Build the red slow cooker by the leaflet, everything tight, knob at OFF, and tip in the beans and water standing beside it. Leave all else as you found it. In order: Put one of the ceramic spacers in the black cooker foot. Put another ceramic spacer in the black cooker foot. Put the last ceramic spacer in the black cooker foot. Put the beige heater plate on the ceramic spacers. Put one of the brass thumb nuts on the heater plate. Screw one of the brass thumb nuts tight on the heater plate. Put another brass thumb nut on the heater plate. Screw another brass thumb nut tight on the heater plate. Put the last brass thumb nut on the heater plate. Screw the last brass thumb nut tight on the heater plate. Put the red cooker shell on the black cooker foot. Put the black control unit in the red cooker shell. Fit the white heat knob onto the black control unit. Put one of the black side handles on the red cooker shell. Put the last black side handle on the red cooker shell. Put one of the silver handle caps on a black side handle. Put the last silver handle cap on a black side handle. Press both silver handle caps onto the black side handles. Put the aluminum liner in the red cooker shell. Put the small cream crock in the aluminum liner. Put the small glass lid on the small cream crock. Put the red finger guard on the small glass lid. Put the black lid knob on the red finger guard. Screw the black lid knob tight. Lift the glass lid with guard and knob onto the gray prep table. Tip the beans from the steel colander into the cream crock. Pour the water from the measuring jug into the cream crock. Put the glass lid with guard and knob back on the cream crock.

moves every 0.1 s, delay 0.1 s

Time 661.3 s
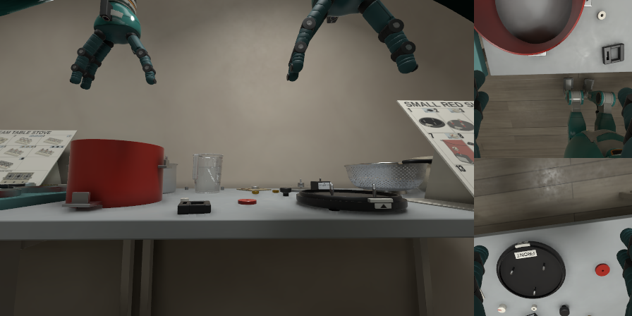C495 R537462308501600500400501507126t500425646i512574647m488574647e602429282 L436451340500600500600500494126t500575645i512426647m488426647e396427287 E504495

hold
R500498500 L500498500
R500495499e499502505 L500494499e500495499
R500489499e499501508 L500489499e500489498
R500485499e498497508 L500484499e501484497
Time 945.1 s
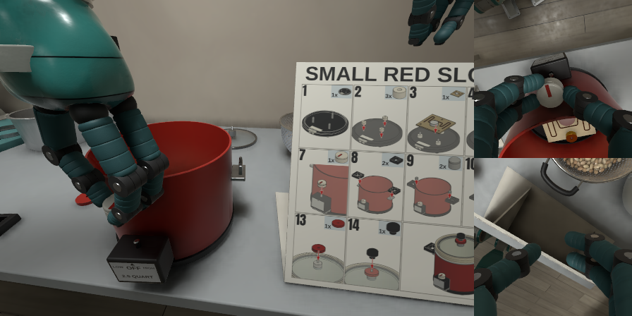C529 R557492322500600500587500550022t500480645i512519647m488520646e613451276 L470530284500600499407500536018t500518644i512484646m488480646e422418264 E492529

R438498502500502500500t500505500i500495500m500496500e457497528
R437497502t500505500i500495500m500496500e453497526 L500500500
R438499502500501501500t500505500i500495500m500496500e451499524
R440498502501501501500t500505500i500494500m500496500e451497519
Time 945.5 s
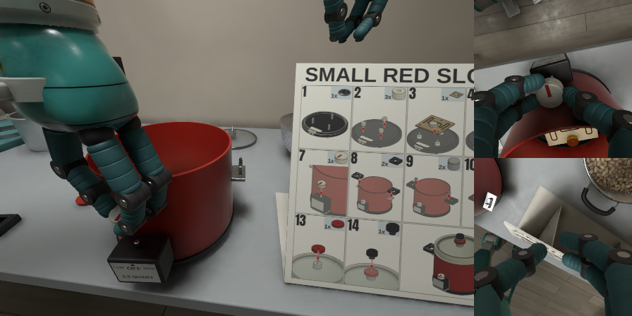C529 R527491322501600500588499548010t500487645i512513647m488515646e589450291 L470533284500600500407500536018t500517644i512484646m488480646e423419265 E492529

R445501502500502501500t500505500i500494500m500496500 Lt500487495i500508497
R454505501t500505500i500494500m500496500
R464516501500501500500t500504500m500495500
R472531501501501500500m500495500 L500500500
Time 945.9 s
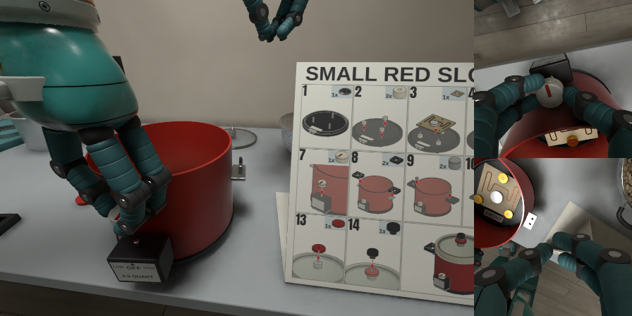C529 R507491323500600499589500546000t500492645i512507647m488511646e575450295 L470533284500600500407500536018t500517644i512484646m488480646e423419265 E492529

R476543501501501500500m500495500
R479545501501502500500m500498500
R482539501t500507497i500494497m500496498
R489530500t500516492i500487494m500490495
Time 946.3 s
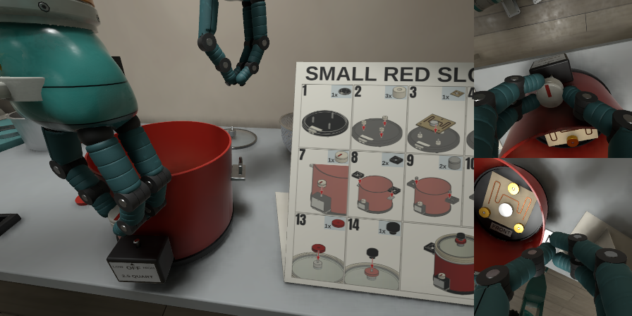C529 R496507323501600500590499544000t500494646i512505647m488506647e565458298 L470533284500600500407500536018t500517644i512484646m488480646e422419265 E492529

R495520500500500501500t500522487i500482490m500485492
R499509500t500514492i500488494m500491495
Rt500505498i500494498m500497499
Rt500499500i500499500m500502501
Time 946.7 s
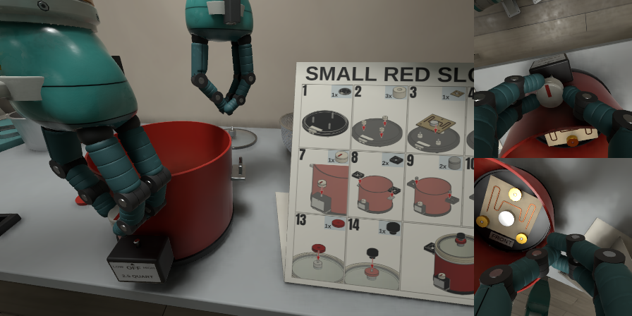C529 R492516323500600500590500544000t500499644i512503646m488504645e563463298 L470533284500600500407500536018t500517644i512484646m488480646e422419265 E492529

Rt500499500i500499500
Rt500499499i500499499
hold
R500501500
R500506499t500501500 L500505500500499499500
R501512499e501502500 L500512500499499499500
